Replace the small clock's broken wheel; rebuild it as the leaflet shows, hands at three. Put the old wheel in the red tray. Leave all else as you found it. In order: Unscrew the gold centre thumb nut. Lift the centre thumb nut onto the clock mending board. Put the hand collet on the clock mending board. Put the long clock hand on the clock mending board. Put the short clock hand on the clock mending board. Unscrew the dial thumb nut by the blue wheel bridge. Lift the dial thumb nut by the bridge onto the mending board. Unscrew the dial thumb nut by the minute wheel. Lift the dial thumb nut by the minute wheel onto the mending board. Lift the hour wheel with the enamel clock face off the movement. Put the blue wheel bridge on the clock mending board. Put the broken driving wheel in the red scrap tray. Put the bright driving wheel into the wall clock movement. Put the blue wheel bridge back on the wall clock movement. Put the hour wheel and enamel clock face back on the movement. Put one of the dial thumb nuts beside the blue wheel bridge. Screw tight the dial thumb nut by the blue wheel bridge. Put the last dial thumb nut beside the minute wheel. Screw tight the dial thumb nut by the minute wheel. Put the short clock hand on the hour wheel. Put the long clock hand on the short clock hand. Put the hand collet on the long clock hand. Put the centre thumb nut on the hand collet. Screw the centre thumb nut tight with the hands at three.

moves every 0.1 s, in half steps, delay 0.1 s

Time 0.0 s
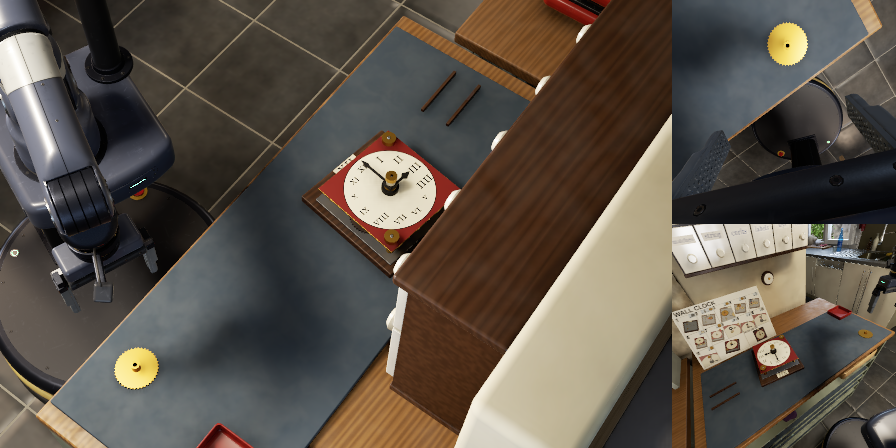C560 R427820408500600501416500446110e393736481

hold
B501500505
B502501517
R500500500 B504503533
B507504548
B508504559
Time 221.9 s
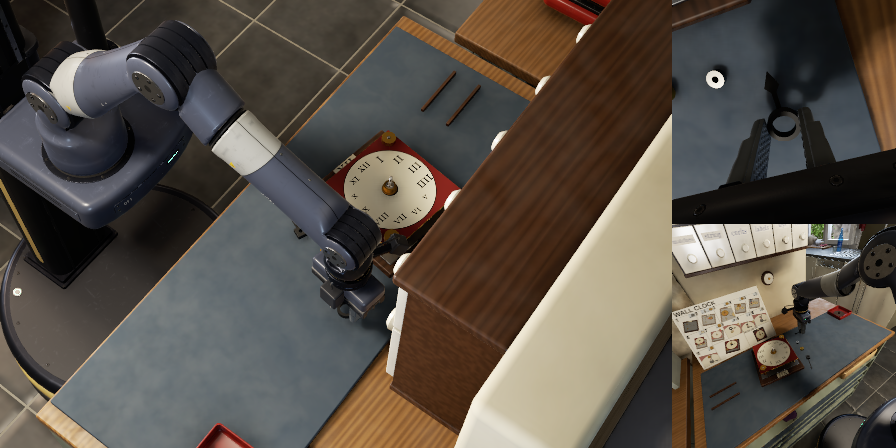C560 R511860419500600501571501429029e450762462

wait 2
R500474503
R500448508
R504428522
R512418538
R518428557
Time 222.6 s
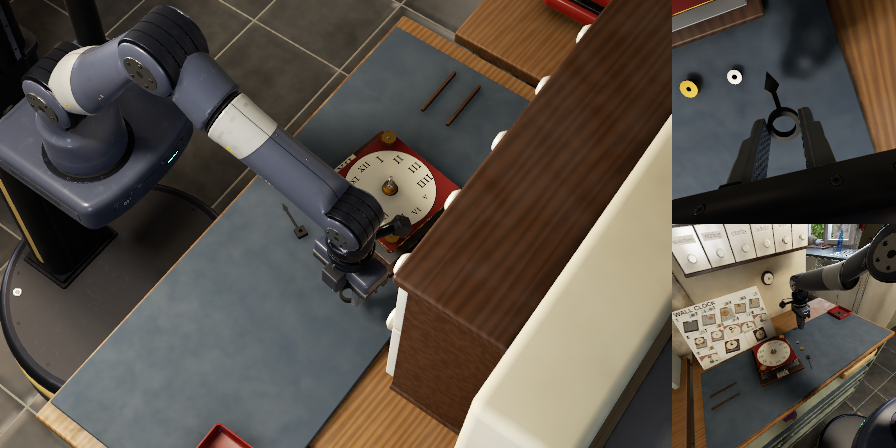C560 R512850421500600501571500429029e448758465

R525444574
R528462585
R531474591
R531486593
R531494593
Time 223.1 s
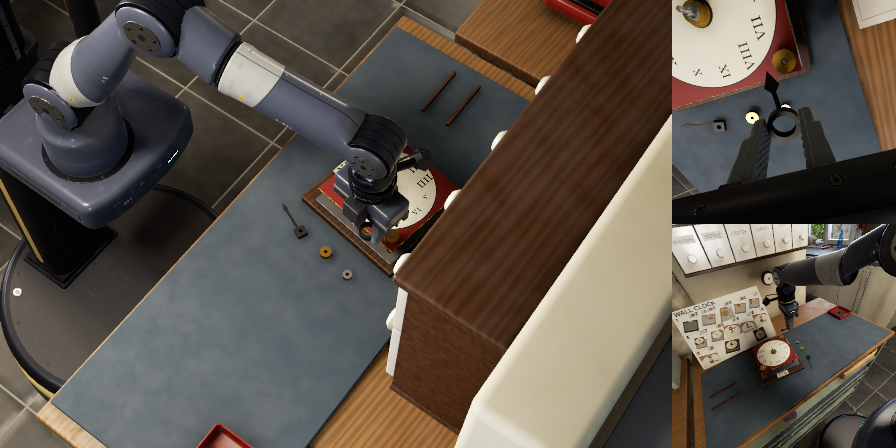C560 R520836444500600500571500429029e447752476

R531498596
R530500592
R526508581
R520520564
R512532535
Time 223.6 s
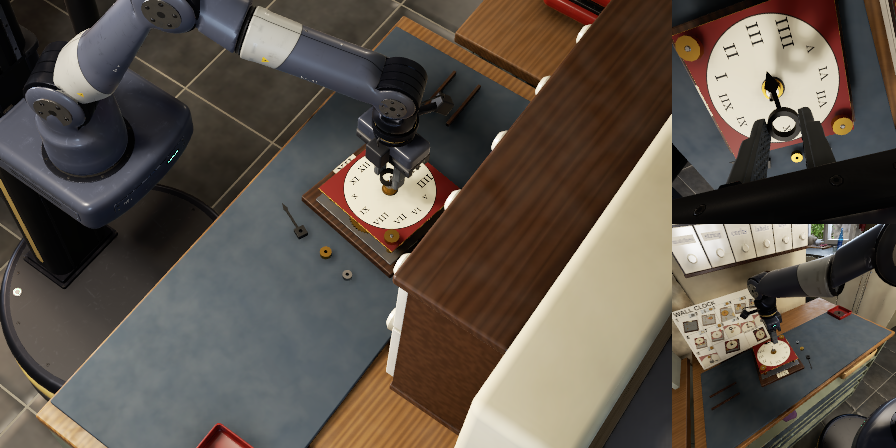C560 R528837468500600500571501429029e450752487

R502540510
R497538500
R496532499
R499518499
hold
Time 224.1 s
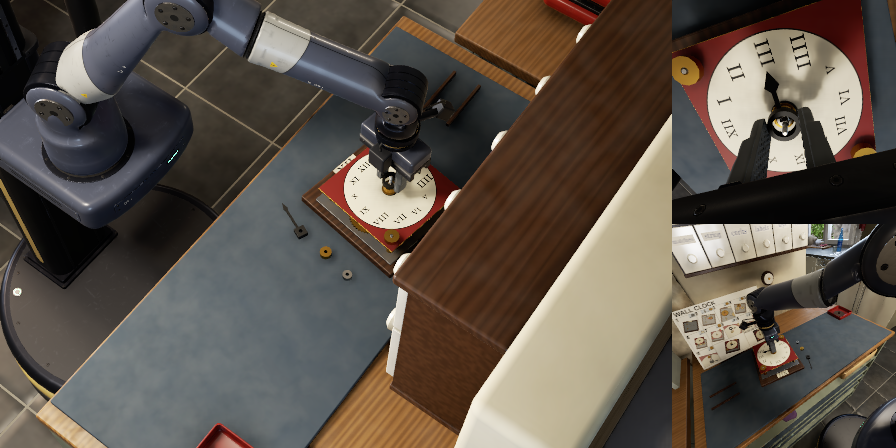C560 R529846471500600501571501429029e454754488

R497498500
hold
hold
R496500499
R493504499
hold
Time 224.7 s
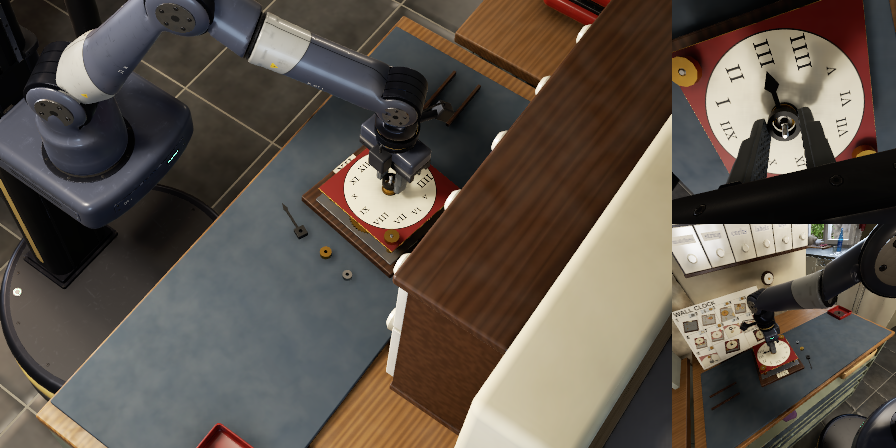C560 R529848471500600501571501429029e454755488

R497502500
R499500499
R499500499
hold
R497500500
hold
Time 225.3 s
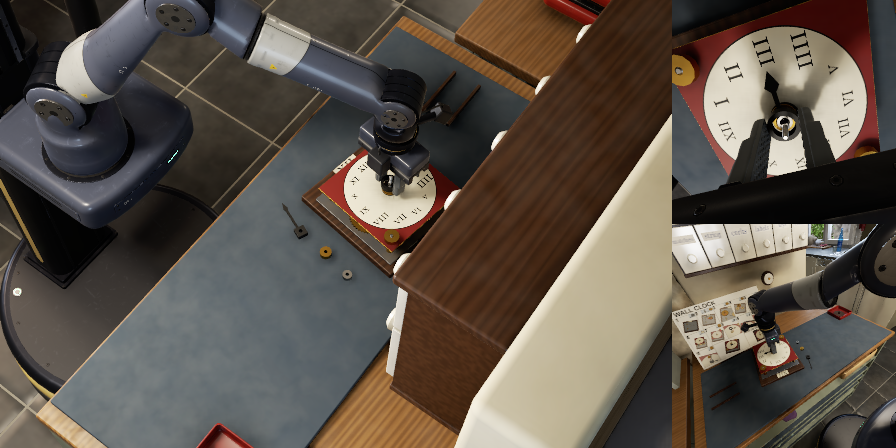C560 R529849471500600501571501429029e454755487

R496498499
R496498499
R497500500
hold
R497502500
R497504500
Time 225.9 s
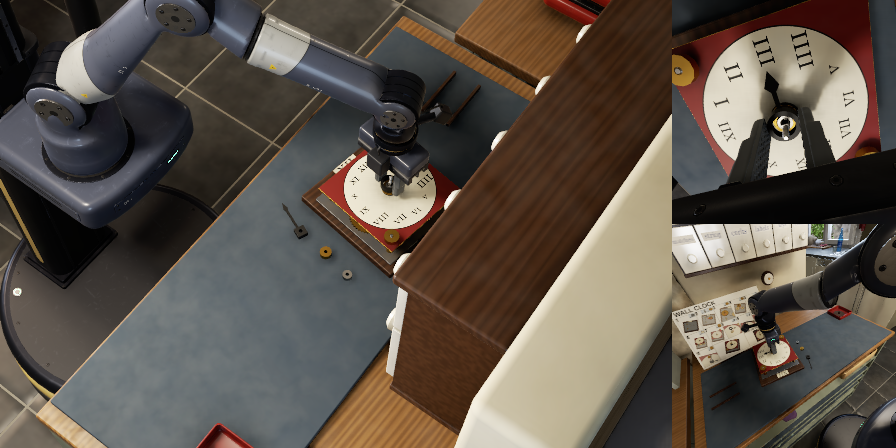C560 R529849471500600501571501429029e454755487

R497508500
R497508500
hold
R497502500
hold
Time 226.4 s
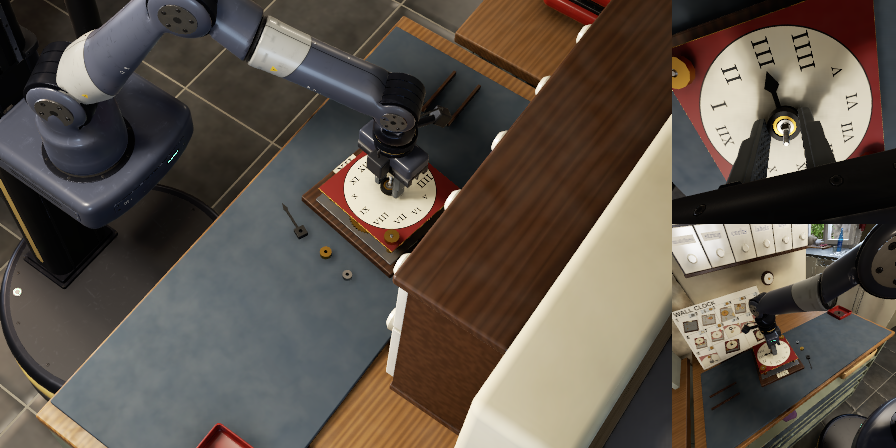C560 R529851471500600501571501429029e455755487

hold
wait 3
R497500497
hold
hold
hold
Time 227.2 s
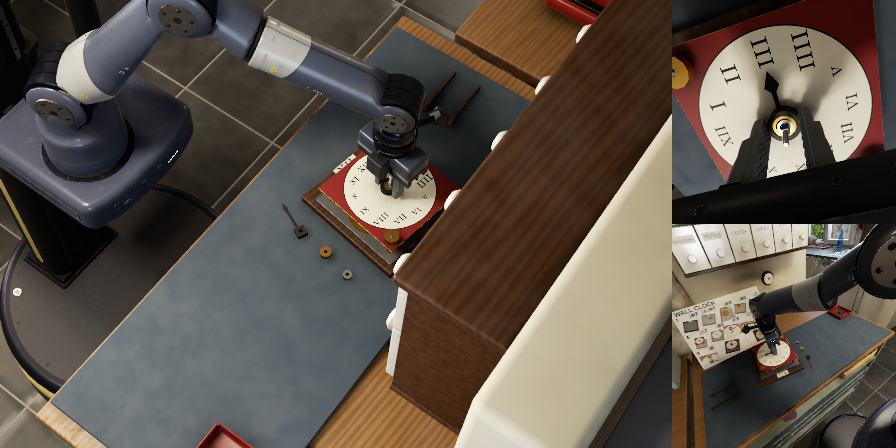C560 R529851471500600501571501429029e455755487

R497500500500500500515
hold
hold
hold
hold
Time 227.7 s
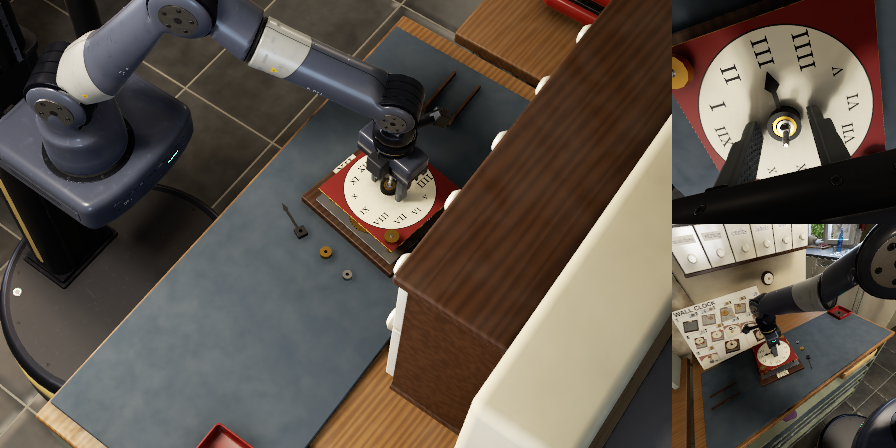C560 R528851471500600501571501429044e455755487

hold
R499478499
R499458499
R496448499
R493448499500496500488
R477454493500480500500
R455464484499462499500
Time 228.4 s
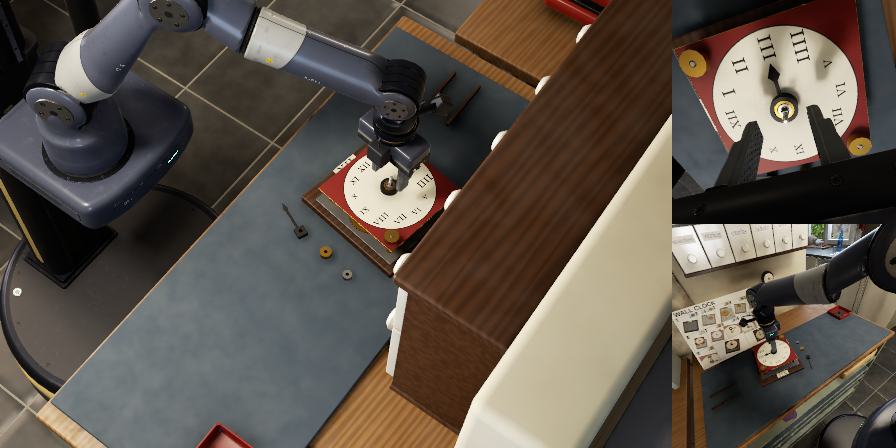C560 R528841470500600501572501430041e451753488

R431480475500450500500
R415496468500444500500
R408510465500442500500
R409522466500442500500
R417538470500442500500
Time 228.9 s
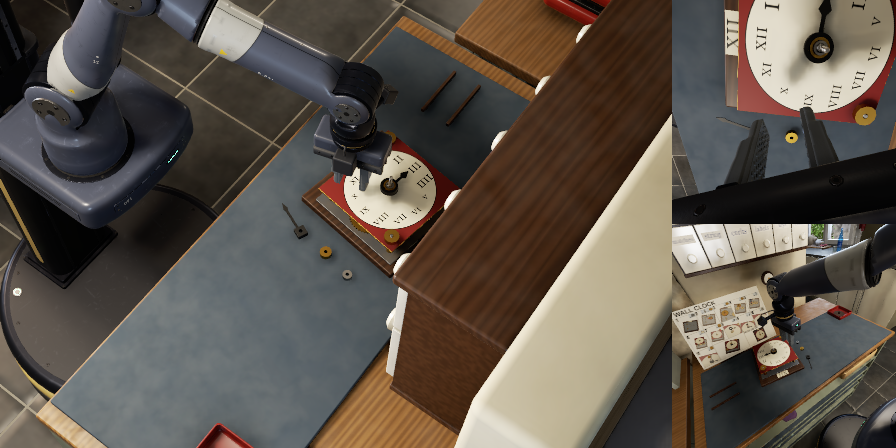C560 R510838463500600501595500469032e437744487

R427552474499442501500
R444570478499440501500
R461578486500440500500
R480564492500442500500
R491542498499446499500
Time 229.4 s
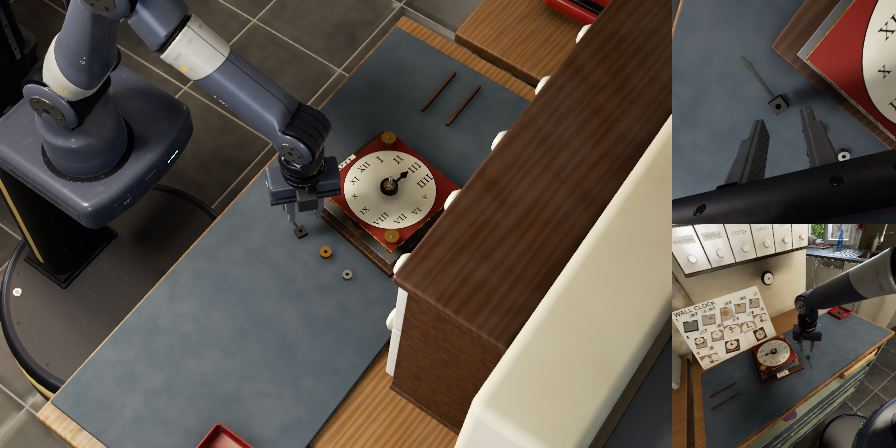C560 R493854457500600501597500525032e433743484

R497522500499466499500
hold
R499500499500498500500
hold
hold
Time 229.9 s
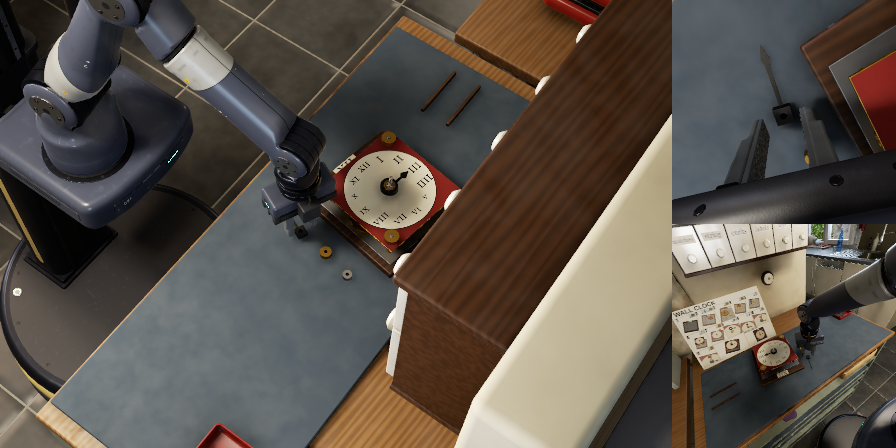C560 R492860456500600501587500549032e436744482

R497510500
R497520500500498500500
R499522499
R499518499
R497512500
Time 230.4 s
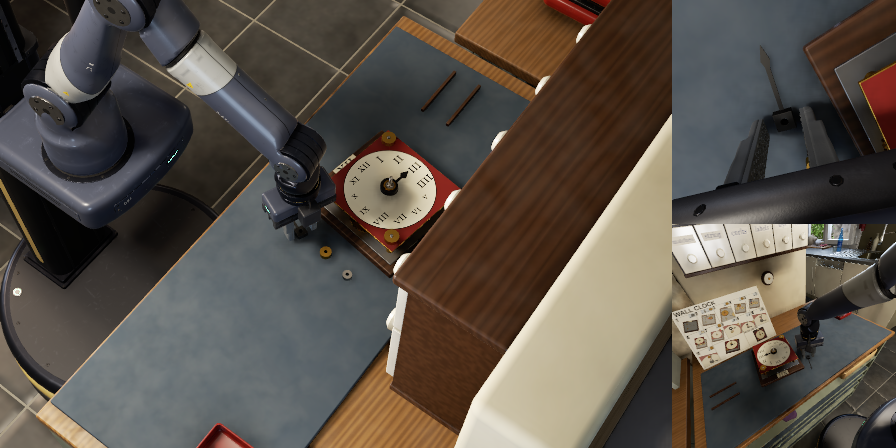C560 R492864456500600501587500550032e438745481

hold
hold
R499498499500500500481
hold
hold
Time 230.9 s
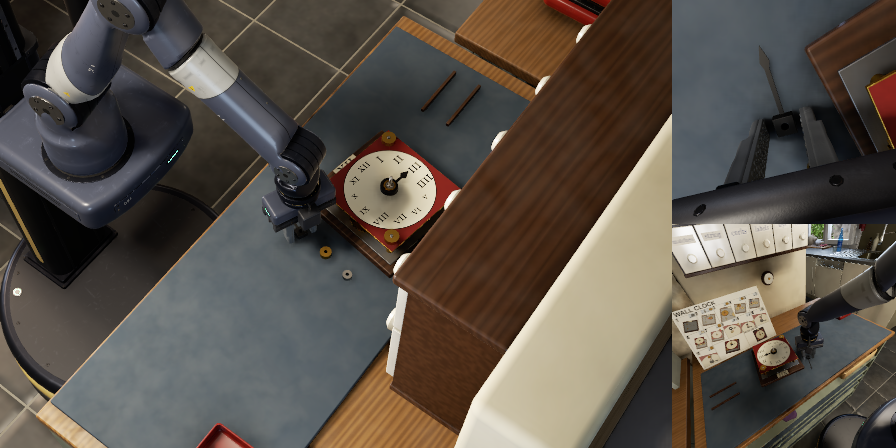C560 R492865456500600501587500550028e439746481

R499498501
R499494501
R497478500
R499462499500500500493
R499470499500500500504
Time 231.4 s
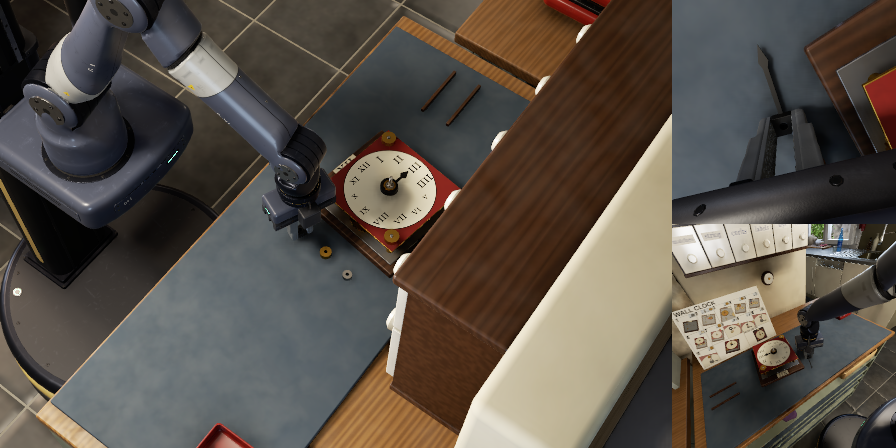C560 R492864456500600501587500550017e438745481

hold
hold
R499500501
hold
hold
hold
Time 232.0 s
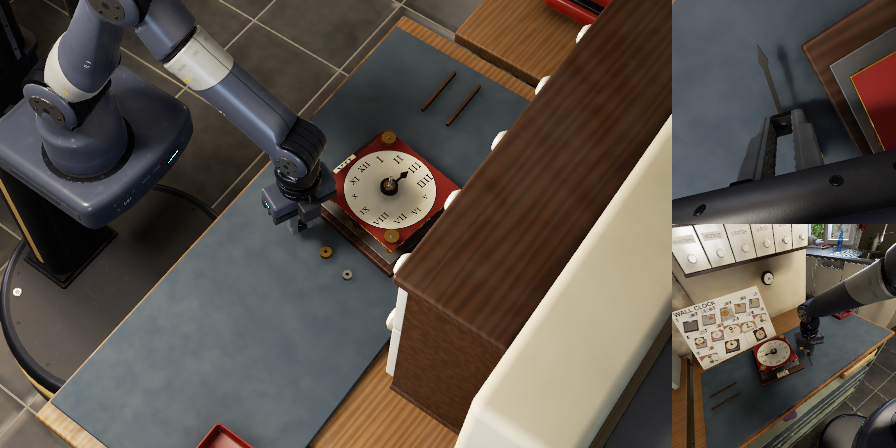C560 R492860456500600501587500550017e436744482

R500474500500494500500
R506448503500490500500
R520430508500488500500
R539422514500488500500
R560430523500488500500
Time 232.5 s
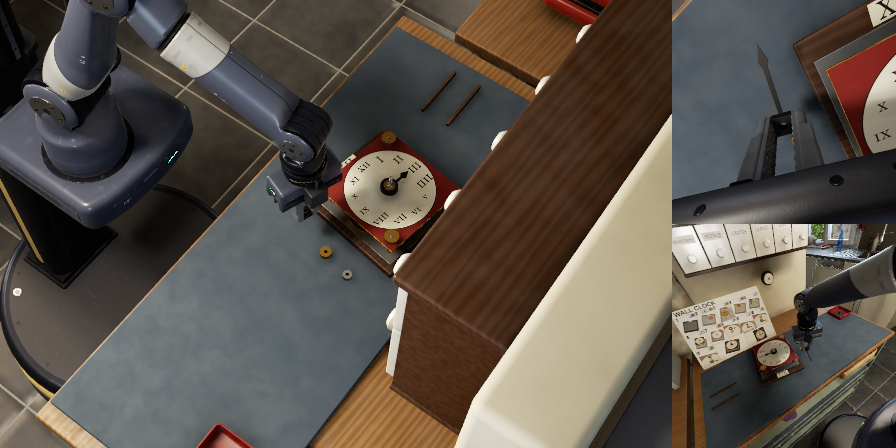C560 R495848458500600500583500556017e432742485

R574450529500488500500
R586468533500486500500
R591482534501486499500
R589494533501488499500
R582502529501488499500
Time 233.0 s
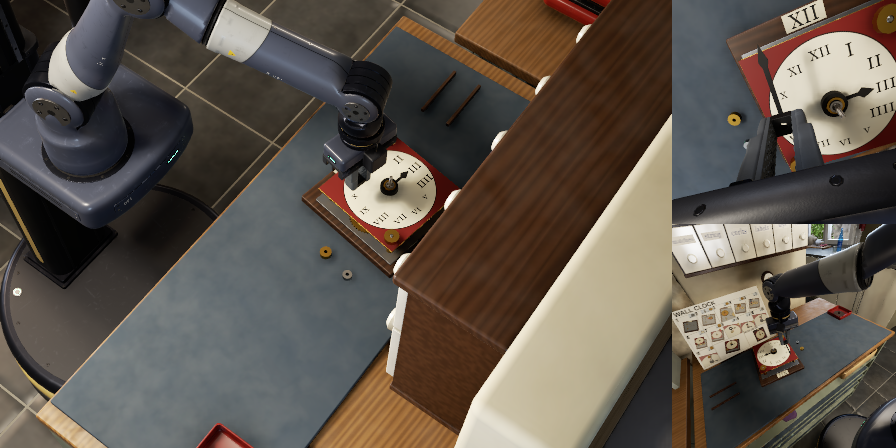C560 R517838466499600500575500566017e441746487

R560512523501488499500
R532518513499492499500
R512512505499496499500
hold
R496498499501500499500
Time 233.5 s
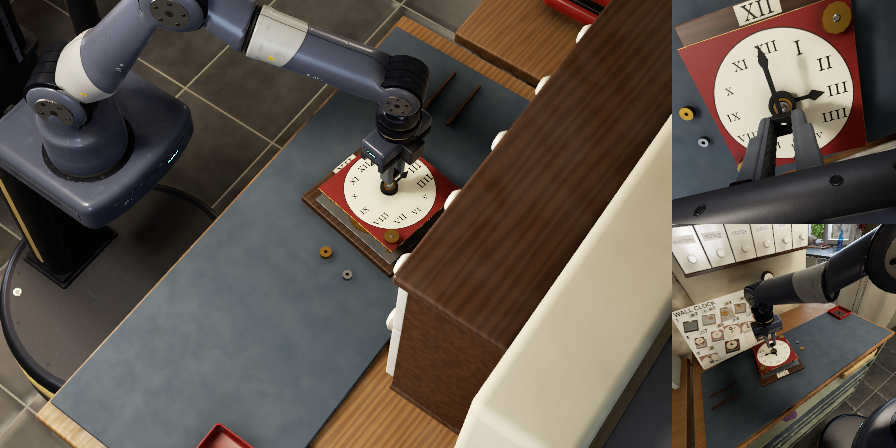C560 R529841470499600500570500571017e452753488

R496498499
hold
R499502499
R499504499
R497504497
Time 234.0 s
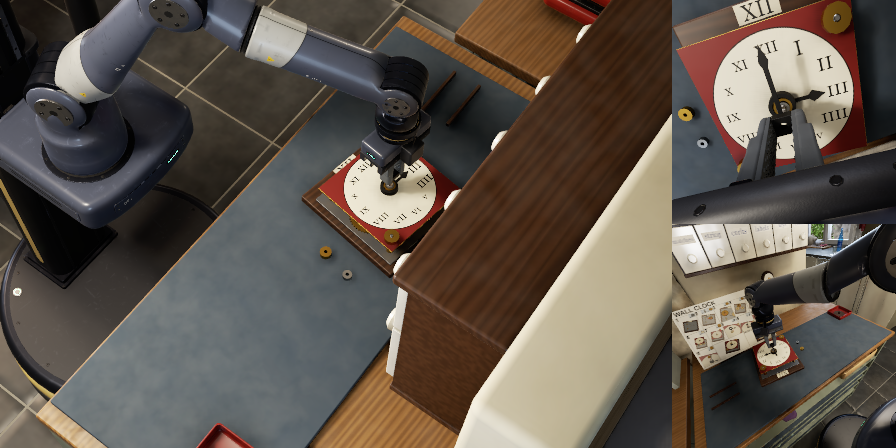C560 R529841470500600501570500571017e452753488

R496504499
R497506500
R497508500
R497510500
R497510500
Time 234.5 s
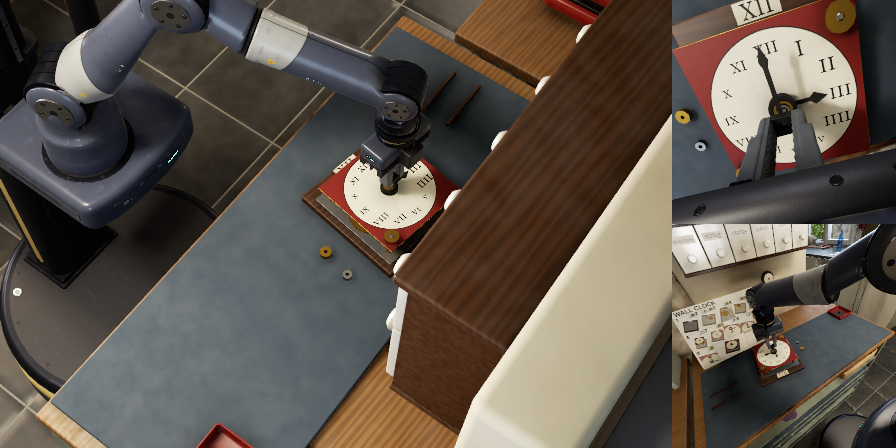C560 R529843470500600501570500571017e453754488

R497508500
R499508499
R499506499
R497504500
R497500500
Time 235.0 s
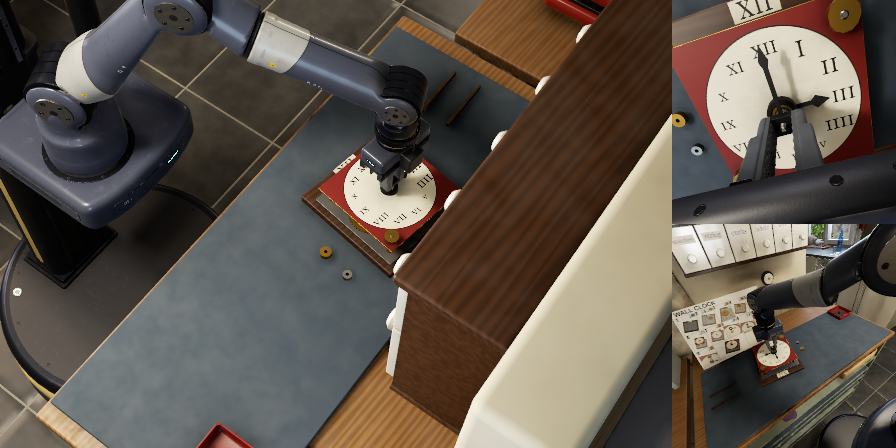C560 R529846470500600501570500571017e453754488

hold
R497500500
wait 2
R496500499
R496502499
hold
R499500499
R499500499
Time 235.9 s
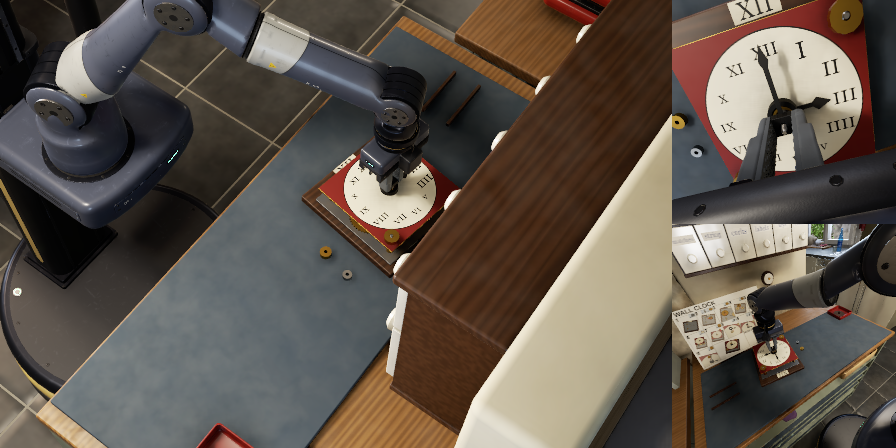C560 R529847470500600501570499571017e453754487

R497504500
R497506500
R499506499
R499504499
hold
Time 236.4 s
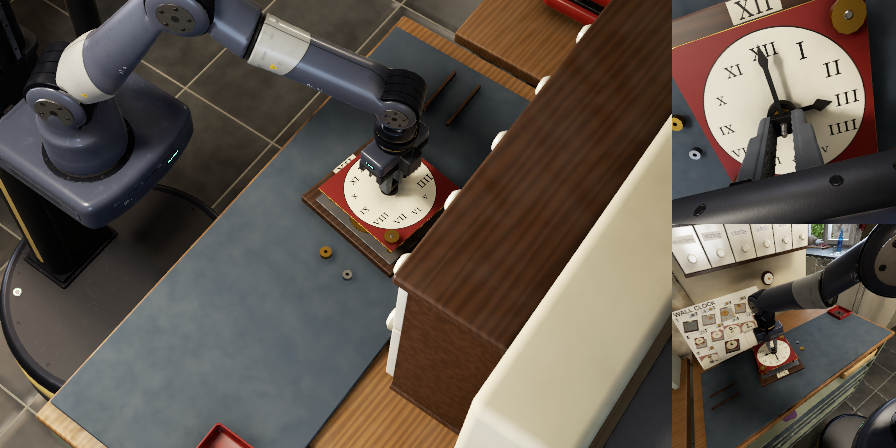C560 R529848470500600501570500571017e454755487

hold
R497500500500500500515
hold
hold
hold
hold
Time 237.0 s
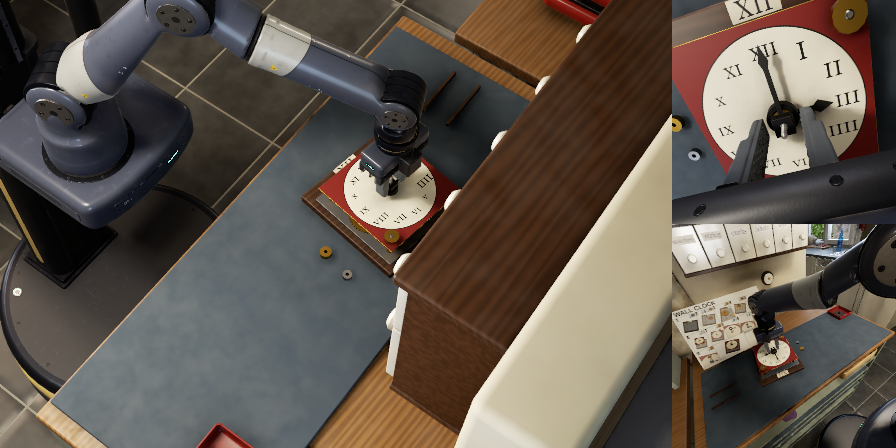C560 R529849470500600501570500571032e454755487

hold
R499476499
R499452499
R496440499500500500497
R491444492500502500497
R477460460500508500500
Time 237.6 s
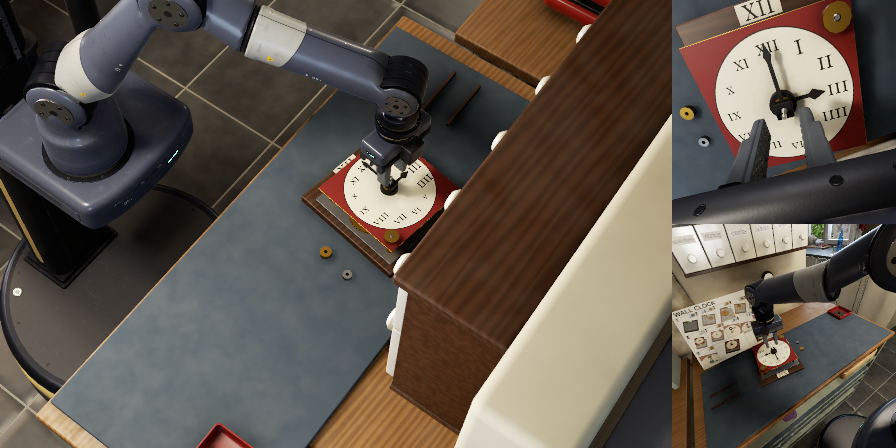C560 R529839470500600501570500571029e452753488

R460482425500512500500
R449500407500514500500
R448516409500514500500
R451536412500514500500
R455556421500514500500
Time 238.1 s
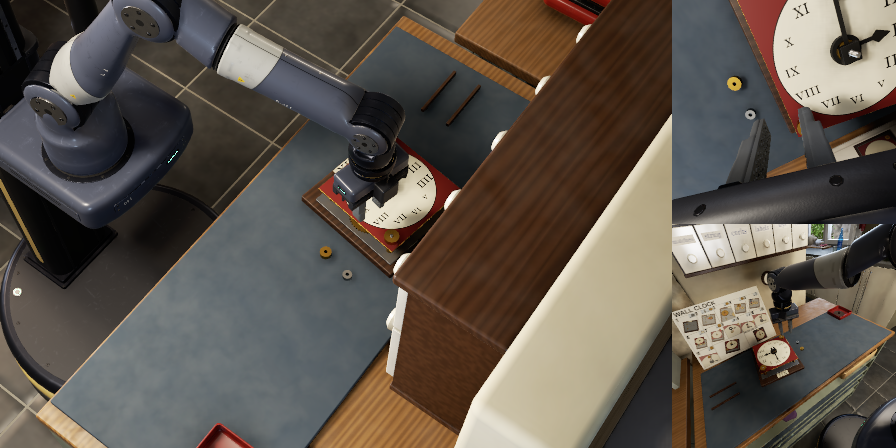C560 R518838449500600501578499563029e445750481

R465576438499514501500
R475586459499514501500
R486576477500516500500
R494552492499514499500
R497526500499508499500
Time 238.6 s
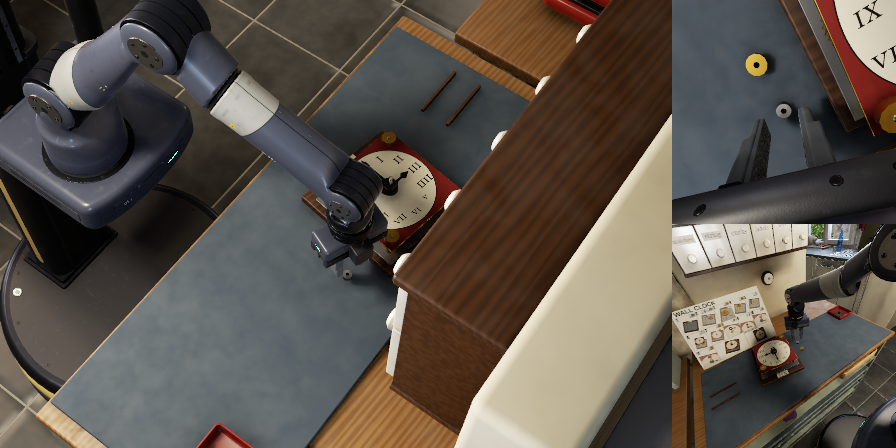C560 R512858436500600501586500551029e448755472

hold
R497498500
hold
R499500499
R499510499
R497520500
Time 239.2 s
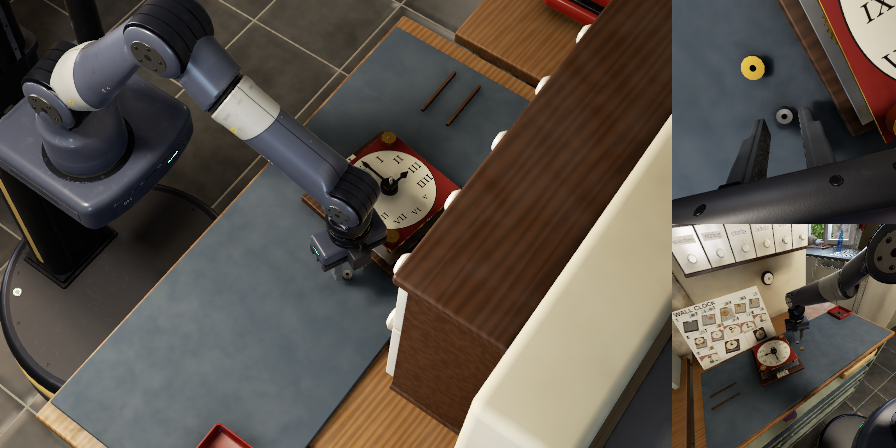C560 R511861436500600501587500549029e449756471

R497522500
R500518500
R499510501
hold
hold
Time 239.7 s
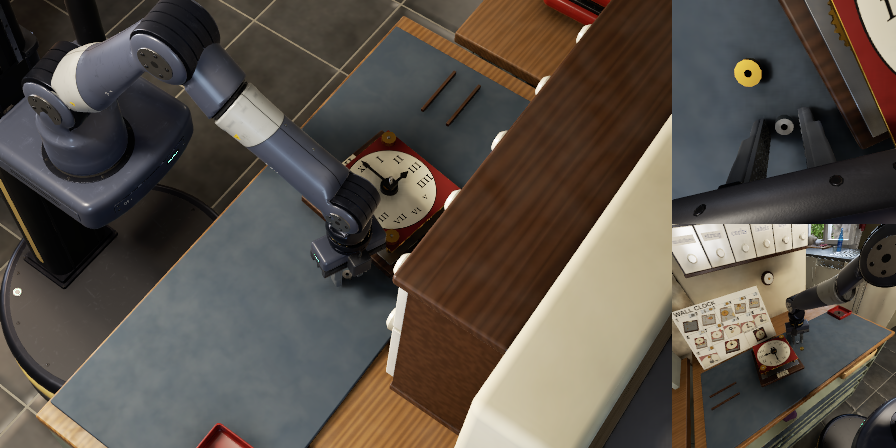C560 R511866436500600501587500549029e451758470

R499498499500500500481
hold
hold
hold
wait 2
R497494500500500500494
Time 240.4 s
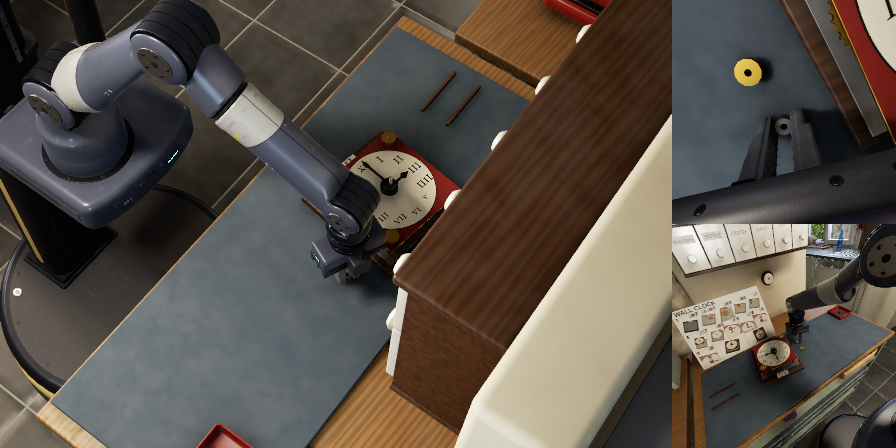C560 R511866436500600501587500549015e451758470

R497476500500500500504
R499460501
R499470501
R497490500
hold
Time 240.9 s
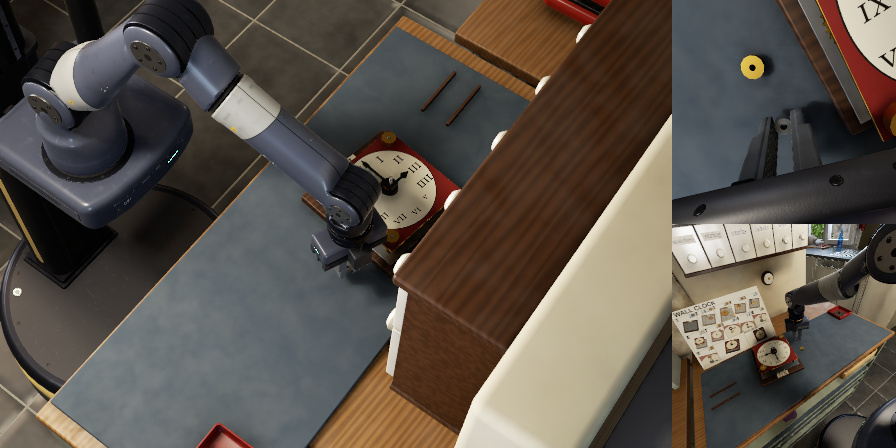C560 R512860436500600501587500549015e449756471

hold
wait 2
R500476503500494500500
R502450507500488500500
R508430521499488499500
R517422537500488500500
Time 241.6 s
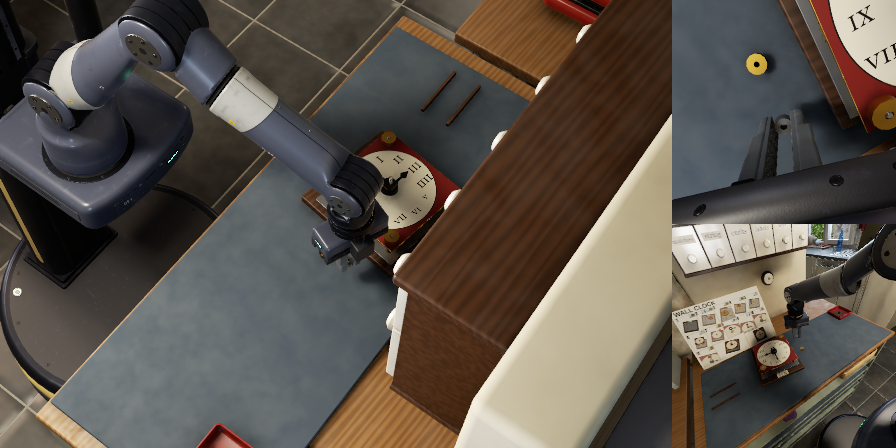C560 R512853437500600501584500554015e448755472

R528430555500486500500
R536448568500486500500
R538468578500486500500
R542480584501486499500
R542492584501488499500
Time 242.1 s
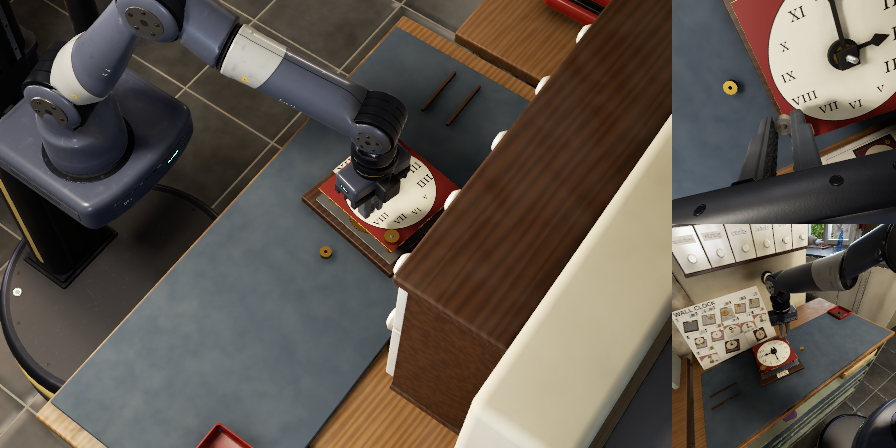C560 R521839455500600500576500565015e447751481

R539500576501488499500
R527512557500488500500
R513518531500490500500
R503512511
hold
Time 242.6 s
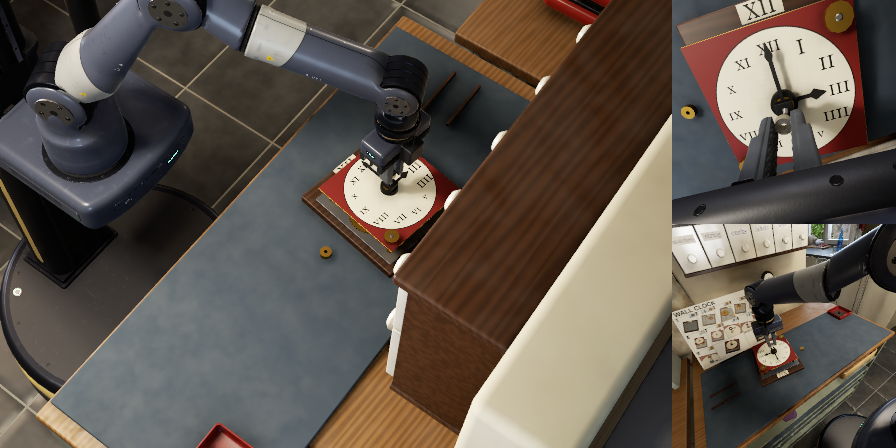C560 R529841470500600500569500572015e452753488

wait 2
R499498499
hold
R499502499
R499504499
R497504500
R497504500
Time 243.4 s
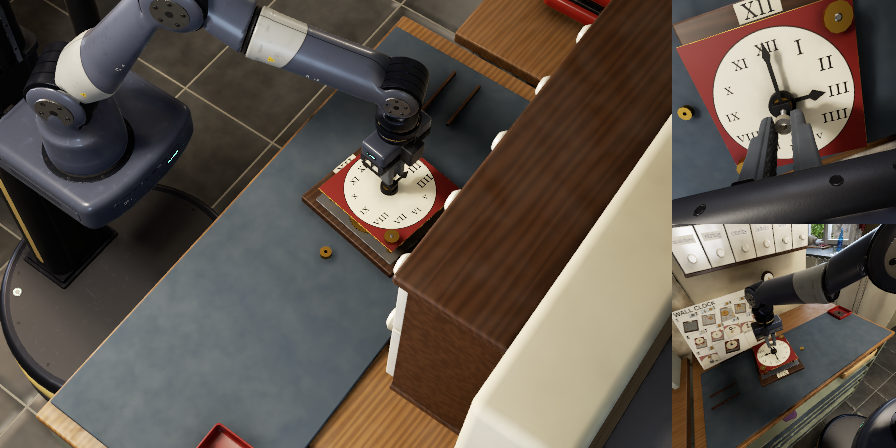C560 R529842470500600500569500572015e452753488

R497506500
R497508500
R497510500
R499510499
R499508499
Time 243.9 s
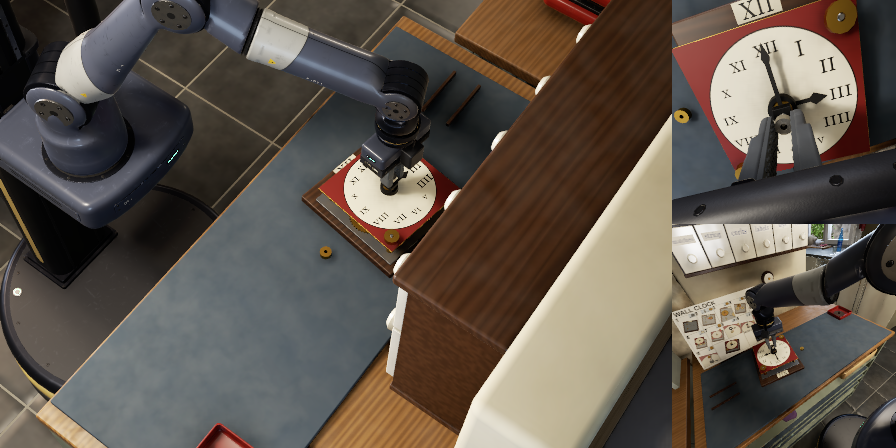C560 R529844470500600500569500572015e453754488

R497508500
R497506500
R497504500
hold
hold
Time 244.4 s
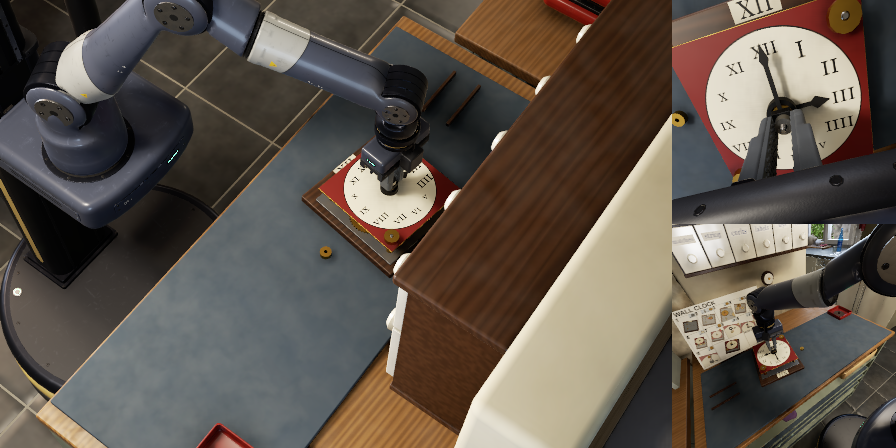C560 R529846470500600500569500572015e454754488

hold
R497498497500500500515
hold
R497500500
hold
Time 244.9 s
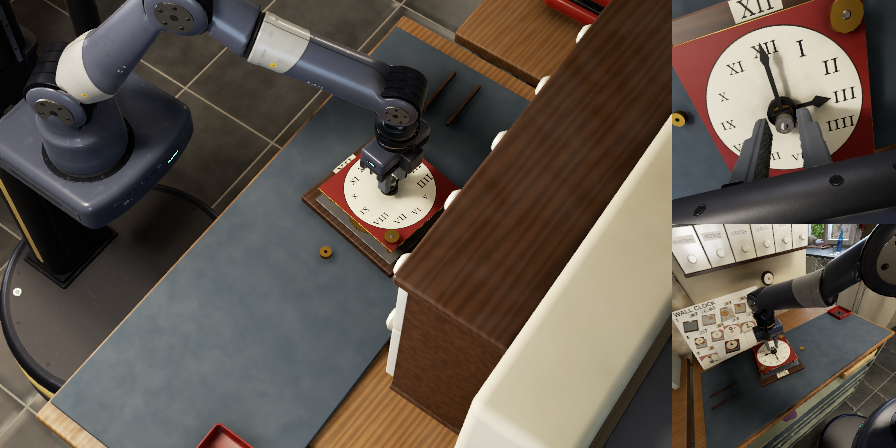C560 R529846470500600500569500572030e454754488

R497498500
hold
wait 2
R499478499
R496458499501500499503
R490450493501502499500
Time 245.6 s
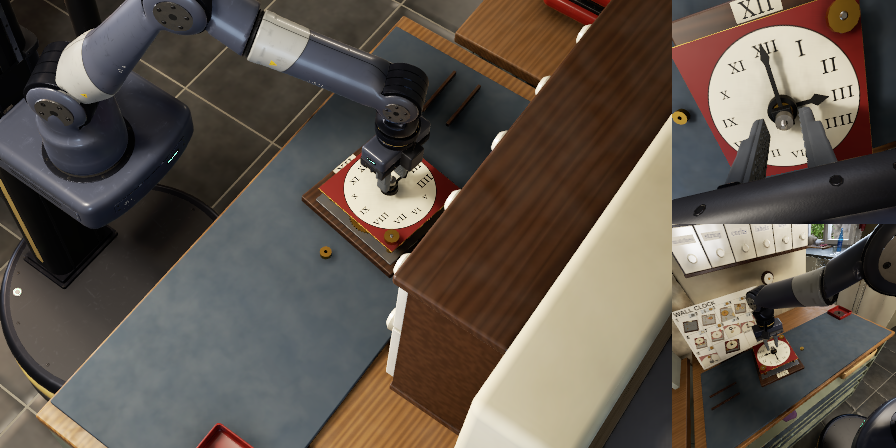C560 R529843470500600500569500572030e453754488

R479454484500504500500
R459470462500508500500
R437492445500512500500
R428508437500512500500
R428518437500512500500
